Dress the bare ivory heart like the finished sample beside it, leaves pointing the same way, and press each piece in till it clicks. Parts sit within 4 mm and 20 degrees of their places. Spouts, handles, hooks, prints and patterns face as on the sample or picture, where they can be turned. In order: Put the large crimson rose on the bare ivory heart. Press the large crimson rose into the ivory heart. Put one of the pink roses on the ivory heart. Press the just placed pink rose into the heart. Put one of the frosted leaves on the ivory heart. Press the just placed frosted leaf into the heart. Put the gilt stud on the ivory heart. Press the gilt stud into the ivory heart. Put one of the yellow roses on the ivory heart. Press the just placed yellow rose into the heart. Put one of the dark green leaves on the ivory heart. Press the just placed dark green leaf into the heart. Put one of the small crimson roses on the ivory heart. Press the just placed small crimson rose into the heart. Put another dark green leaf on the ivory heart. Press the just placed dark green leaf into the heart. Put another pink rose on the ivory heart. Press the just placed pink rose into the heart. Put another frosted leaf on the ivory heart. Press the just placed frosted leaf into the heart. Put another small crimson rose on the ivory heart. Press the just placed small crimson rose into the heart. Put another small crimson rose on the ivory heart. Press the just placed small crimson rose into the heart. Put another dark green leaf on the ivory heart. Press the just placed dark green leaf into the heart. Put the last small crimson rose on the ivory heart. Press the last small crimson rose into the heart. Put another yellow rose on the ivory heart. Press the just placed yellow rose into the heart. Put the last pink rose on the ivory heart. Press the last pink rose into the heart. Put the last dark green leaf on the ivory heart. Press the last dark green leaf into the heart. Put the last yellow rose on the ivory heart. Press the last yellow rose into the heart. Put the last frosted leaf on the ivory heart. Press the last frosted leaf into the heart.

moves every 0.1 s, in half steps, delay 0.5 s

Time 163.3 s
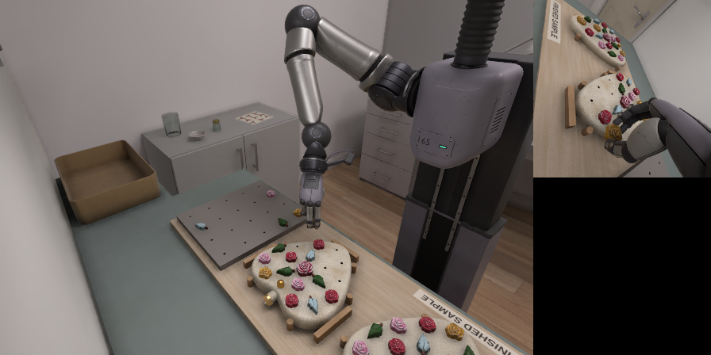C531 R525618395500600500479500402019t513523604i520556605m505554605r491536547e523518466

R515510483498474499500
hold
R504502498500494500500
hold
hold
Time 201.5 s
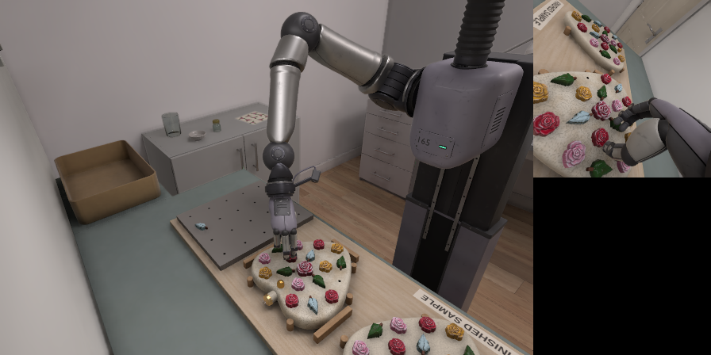C531 R505620378501600500500500400028t513519604i520559605m505559605r492534555e519521447

R393502568502518501500
R393506568500518500500e484536504
R398512567500518500500
R408518559499518502500
R426522549501518503500
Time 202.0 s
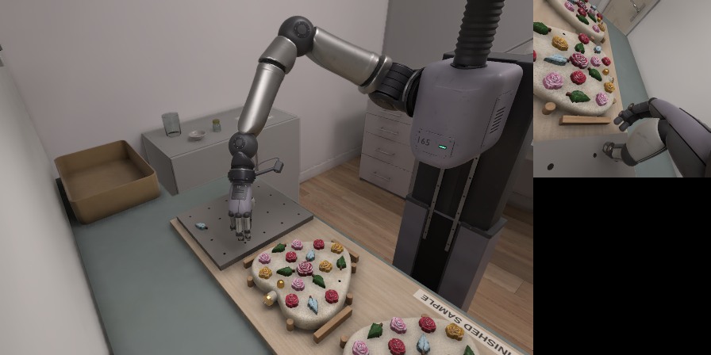C531 R481620393500600500485500401028t513519604i520559605m505559605r492534555e518523453

R445524537502516501500
R467518524502512501500
R484510511
hold
hold
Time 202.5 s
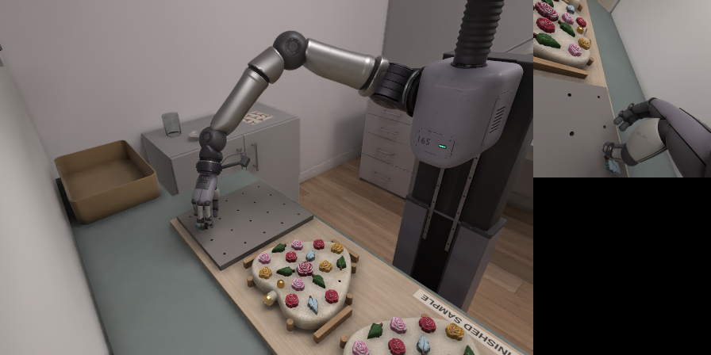C531 R458622408501600500472500404028t513519604i520559605m505559605r492534555e514532454

hold
hold
hold
hold
R505498499
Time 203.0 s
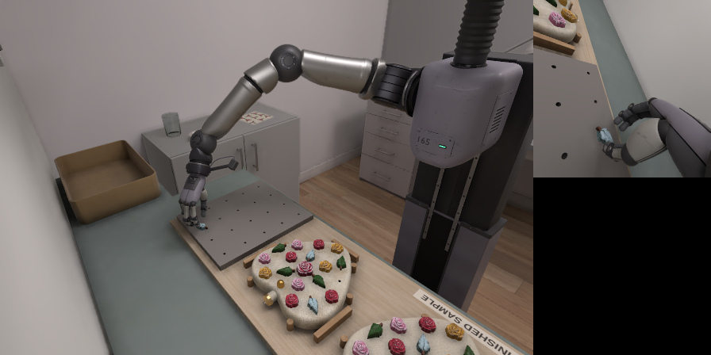C531 R450626413500600500465500406028t513519604i520559605m505559605r492534555e512538454

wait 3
R501510498
R501522498
R503526499
R503522499t500503500i500496500m500496500
R503512499t500504500m500495500
Ri500496500
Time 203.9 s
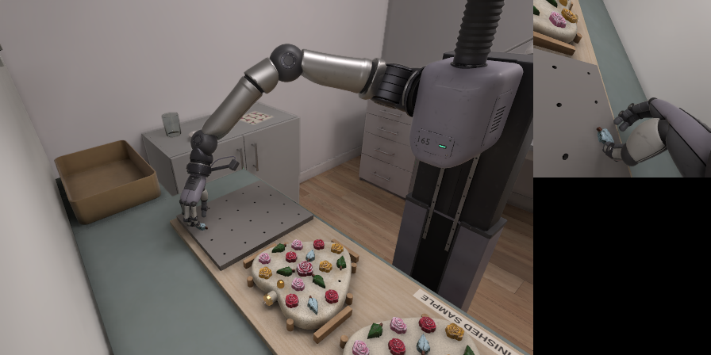C531 R450626413500600500465500406028t513519604i520559605m505559605r492534555e512538454

Rt500503500i500495500m500495500
Rt500503500m500495500
Rt500503500i500496500
Rt500501500i500499500m500498500
R503492499t500503499i499498499m500499499
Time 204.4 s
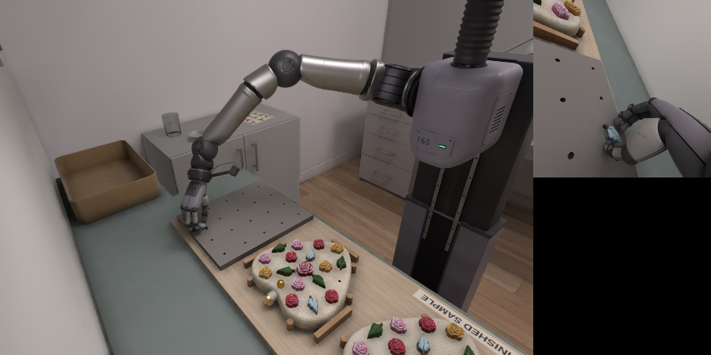C531 R450631413500600500465500406023t513521604i520557605m505557605r492534555e511541454

R503482499t501508498i499496498m500498498r500500498
R503472499500508500500t501509497i499495498m500497498
R504462498500518500500t501509498i499494499m500497499r500500497
R512456491500530500500
R525452482500538500500m500497499r500500498
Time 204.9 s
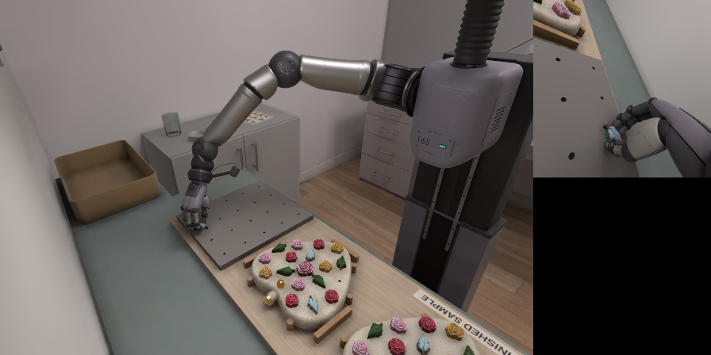C531 R450631413500600500465500406015t513524604i520553606m505550605r492534555e511542454

R545456472500544500500t501509498i499493498m500496499r500500498
R564462460500544500500t501511497i499492497r500500498
R585472449500544500500t501512496m499495498r500500498
R596482442500544500500r500500498
R604492437500544500500r500501498
